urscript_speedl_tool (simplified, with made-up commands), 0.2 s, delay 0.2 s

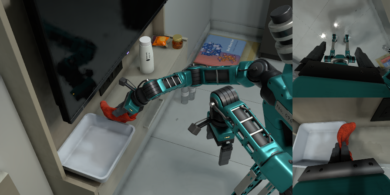R -172 1013 983, -70 69 17, 23 0 97, 8. L 171 871 675, 0 100 0, -22 -1 97, 93. Camera 1946, -4 69 72, 100 5 0

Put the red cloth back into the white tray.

right: speedl(in_tool([0.024, -0.221, 0.035, 0.03, 0.02, -0.01]), a=5)
right: rq_move(243)
left: speedl(in_tool([0.000, -0.001, 0.000, 0.00, 0.00, 0.00]), a=5)
left: rq_move(2)
